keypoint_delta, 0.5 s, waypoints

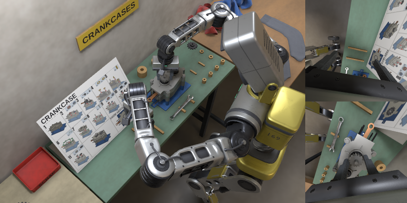R 51 1134 899, 0 100 0, -100 0 0, 45. L -58 1090 635, 0 100 0, -75 0 66, 110. Base. Camera 1282, 0 83 56, 100 0 0

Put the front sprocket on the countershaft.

R515462529499500497499500503 B500500500
